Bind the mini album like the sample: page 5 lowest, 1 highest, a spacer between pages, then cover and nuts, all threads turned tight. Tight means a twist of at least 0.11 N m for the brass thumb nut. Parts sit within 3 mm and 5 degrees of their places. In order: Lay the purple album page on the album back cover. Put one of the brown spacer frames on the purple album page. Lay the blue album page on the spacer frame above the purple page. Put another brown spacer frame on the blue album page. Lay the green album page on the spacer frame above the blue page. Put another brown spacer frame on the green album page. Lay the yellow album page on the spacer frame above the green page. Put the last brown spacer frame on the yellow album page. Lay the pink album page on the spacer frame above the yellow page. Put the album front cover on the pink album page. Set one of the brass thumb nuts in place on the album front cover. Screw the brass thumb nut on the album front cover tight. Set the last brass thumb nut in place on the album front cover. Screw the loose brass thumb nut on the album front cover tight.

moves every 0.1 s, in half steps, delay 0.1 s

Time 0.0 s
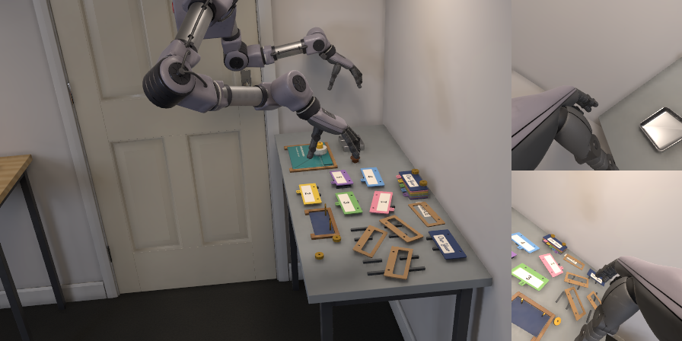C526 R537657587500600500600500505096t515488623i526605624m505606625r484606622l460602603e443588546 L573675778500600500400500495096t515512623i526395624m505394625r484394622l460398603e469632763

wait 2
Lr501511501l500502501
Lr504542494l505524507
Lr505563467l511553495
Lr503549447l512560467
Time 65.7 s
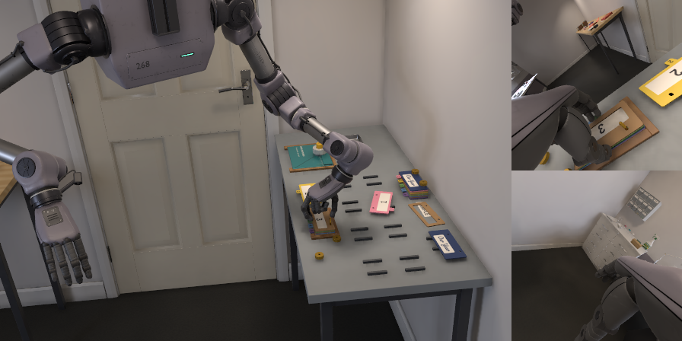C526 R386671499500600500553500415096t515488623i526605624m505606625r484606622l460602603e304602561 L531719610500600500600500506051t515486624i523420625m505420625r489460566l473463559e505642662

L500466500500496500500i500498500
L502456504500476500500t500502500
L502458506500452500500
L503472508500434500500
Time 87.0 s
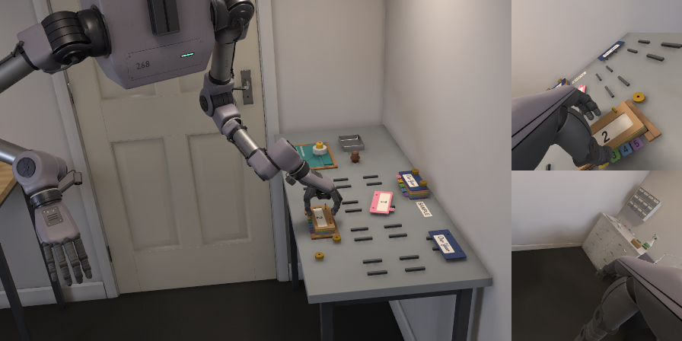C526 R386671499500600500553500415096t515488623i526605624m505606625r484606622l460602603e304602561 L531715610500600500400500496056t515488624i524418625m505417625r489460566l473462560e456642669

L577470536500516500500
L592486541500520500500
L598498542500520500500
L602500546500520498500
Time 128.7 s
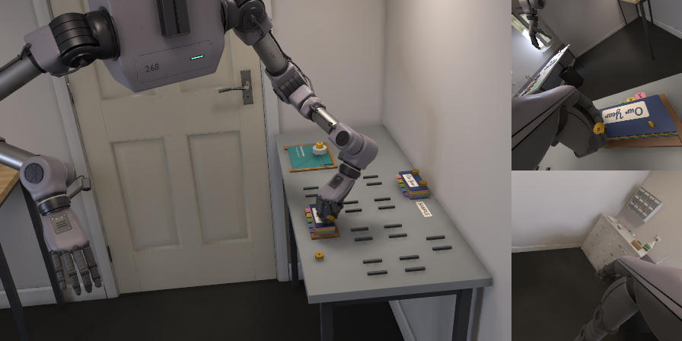C526 R393671491500600500553500415096t515488623i526605624m505606625r484606622l460602603e312602553 L536716600501600499592500538016t515469624i522438625m505440625r488458556l472460551e514635667

L502498498502564502500t501494499i500503499m500503499l500501501
L500498500502526500500t501500500i500499500m500500499r500501500
Lt501500500m500499500
Lt501500500i500499500
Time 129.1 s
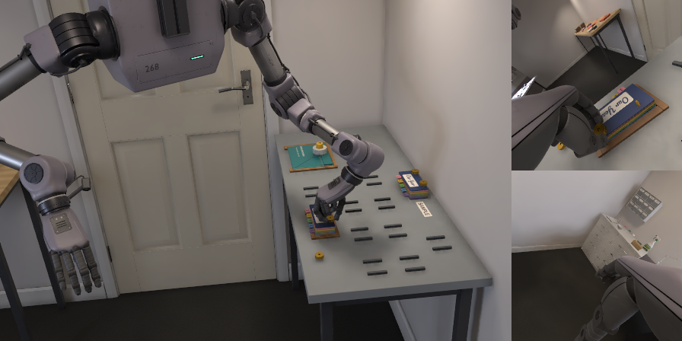C526 R393671491500600500553500415096t515488623i526605624m505606625r484606622l460602603e312602553 L536715600500600499600500501019t516471624i522436626m505438625r488458556l472461552e511642654

Lt500500499m500499500
Lt500503499i500497499m500497499
Lt500506500i501494500m500492500r500501503l500501502
Lt499505500m500491500r500501505l500501505
L500498500500498500500t499502500i500497500m500495500r500501505
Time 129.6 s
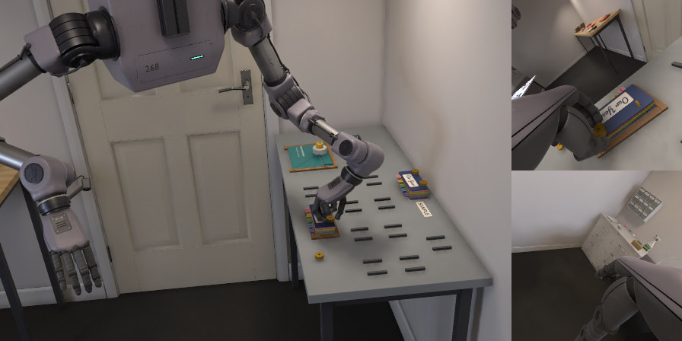C526 R393671491500600500553500415096t515488623i526605624m505606625r484606622l460602603e312602553 L536715600500600500600500501029t516475624i522431625m505432625r488459558l473461553e511642654

L500494500500484500500t499500500m500499500r500501506l500501505
L502490500500460500500r500501505
L500492500500428500500
L500496502500402500500l500500501
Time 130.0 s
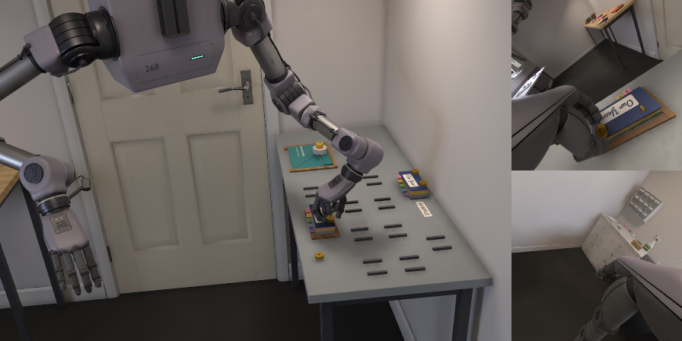C526 R393671491500600500553500415096t515488623i526605624m505606625r484606622l460602603e312602553 L536714600501600500598499519032t515476624i523430625m505430625r489460565l473463559e513640658

L498500502498386502500
L500500500498384500500
L500500500498382500500
L498500500498384500500
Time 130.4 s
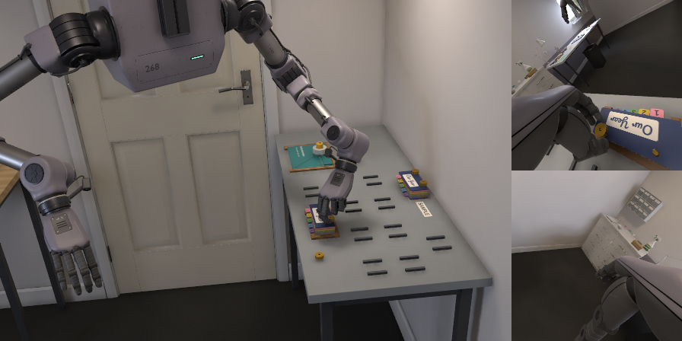C526 R393671491500600500553500415096t515488623i526605624m505606625r484606622l460602603e312602553 L537714600500600501556499583032t515476624i523430625m505430625r489460566l473463559e514629676

L498500500498386498500
L498498498498390498500
L498498498498388498500
L500500498500390498500
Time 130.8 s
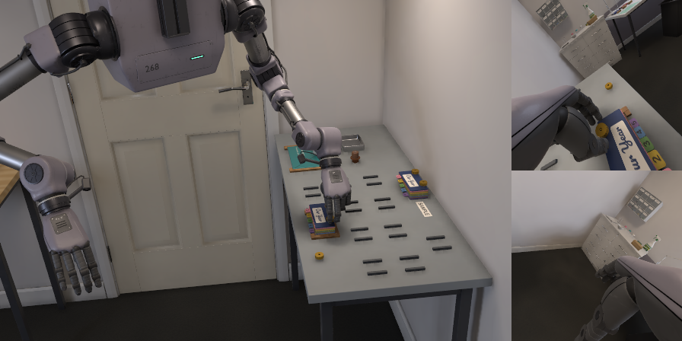C526 R393671491500600500553500415096t515488623i526605624m505606625r484606622l460602603e312602553 L536714600499600501480499598032t515476624i523430625m505430625r489460566l473463559e497628684

L498500498500390498500
L498500498500390496500
L500500498502390496500
L500502498502386498500
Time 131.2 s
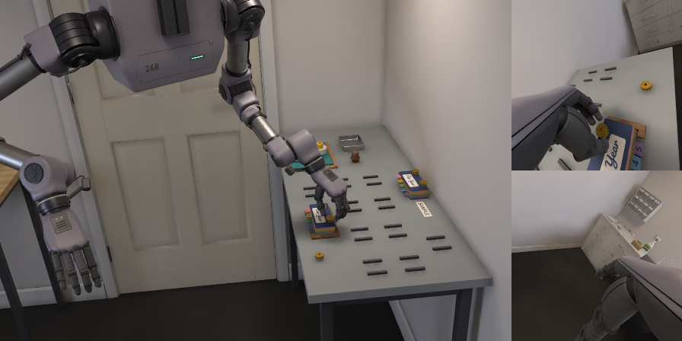C526 R393671491500600500553500415096t515488623i526605624m505606625r484606622l460602603e312602553 L536714600499600500417499556032t515476624i523430625m505430625r489460566l473463559e472635676

L500500498502384498500
L500500500502384498500
L502500498502384498500
L500500498502384500500
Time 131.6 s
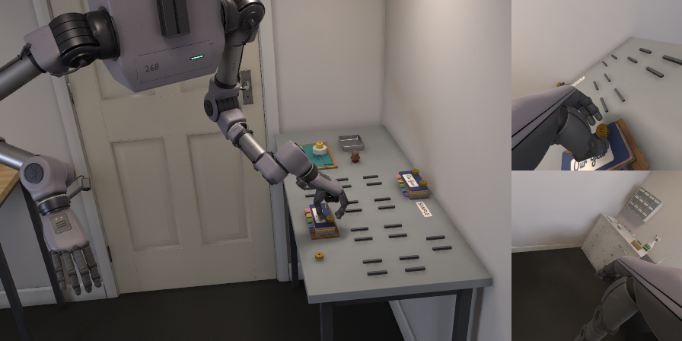C526 R393671491500600500553500415096t515488623i526605624m505606625r484606622l460602603e312602553 L536714600500600499402499478032t515476624i523430625m505430625r489460566l473463559e460643657

L500500498502384500500
L500500500502386502500
L500502498502406502500
L500504500504434502500
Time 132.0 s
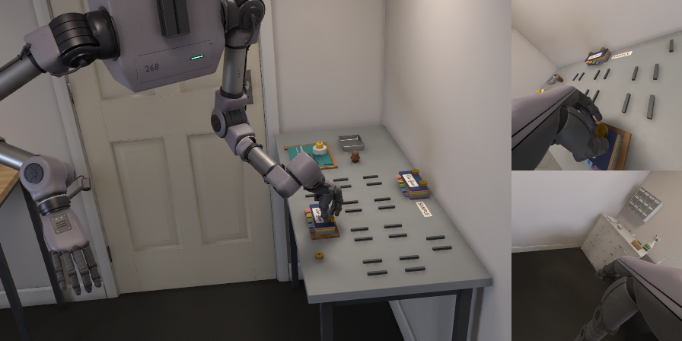C526 R393671491500600500553500415096t515488623i526605624m505606625r484606622l460602603e312602553 L536714600500600499447499415032t515476624i523430625m505430625r489460566l473463559e466649640

L498506500504464502500t500497500i500504500m500503500
L500504500t500493500i499507500m500507500
Lt500490500i499510500m500510500
L500502500500502500500t500499500i500501500m500501500
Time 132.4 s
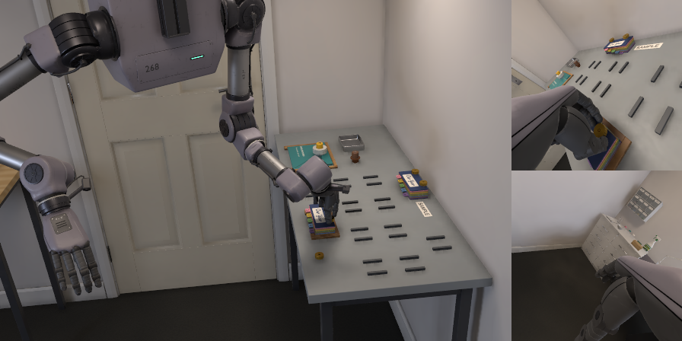C526 R393671491500600500553500415096t515488623i526605624m505606625r484606622l460602603e312602553 L536715600500600500467500406023t515472624i522435625m505434625r489460566l473463559e473651634

L500502500500514500500t501492498i500501499m500501499r500499499l500500499
L498504500500530500500t502482494i500506497m500505497r500500497l500500497
L498502502500560500500t503475490i499511496m500510495
L500502504500588500500m500509496r500500497l500500497
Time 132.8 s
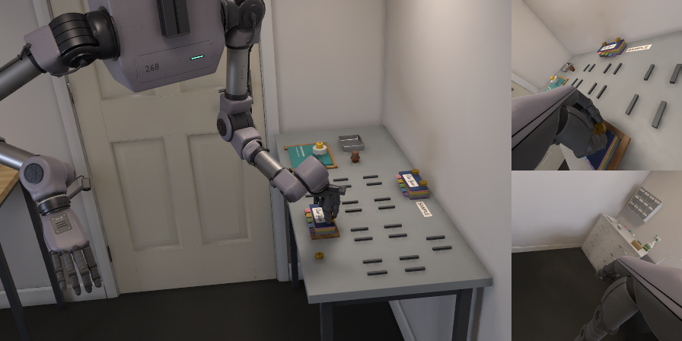C526 R393671491500600500553500415096t515488623i526605624m505606625r484606622l460602603e312602553 L536715600500600500454500411017t515469623i522437624m505437624r489460564l473462557e471651635

L500500504500606500500t502476491i499513496m500511496r500500497l500500498
L500500504500610498500l500500498
L500500504500612498500r500500497l500500498
L500500504498612498500i499511497l500499498
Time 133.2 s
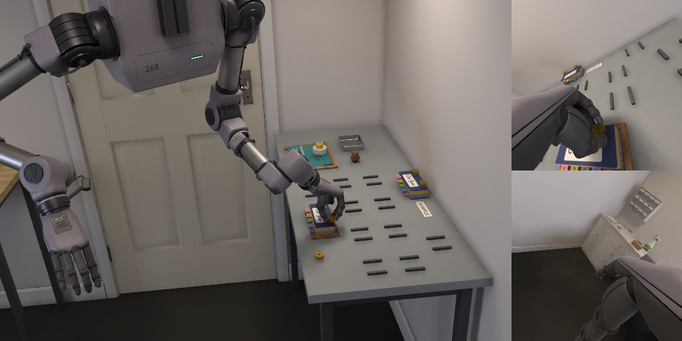C526 R393671491500600500553500415096t515488623i526605624m505606625r484606622l460602603e312602553 L536716600500600500407500464016t515469623i522438624m505438624r489460560l473462555e462646647

L500500504498610500500r500499497l500499498
L500500504498610500500
L502500504500610500500
L502500504498610498500i499511496r500499499l500499499
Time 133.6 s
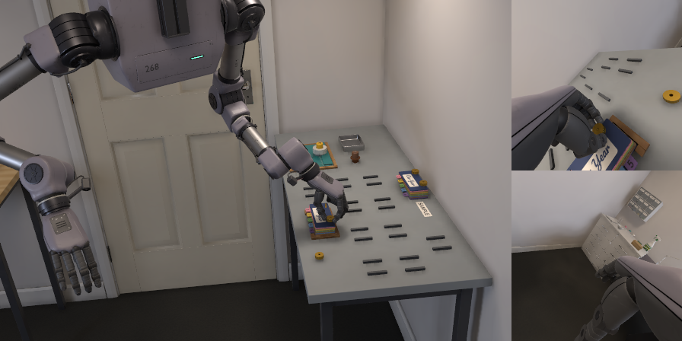C526 R393671491500600500553500415096t515488623i526605624m505606625r484606622l460602603e312602553 L536716600499600500408499538016t515469623i522438625m505438624r488459557l473462552e464640666

L502500504498610498500
L502500502498610500500
L502500500500612500500r500499499l500499499
L502500500500610500500
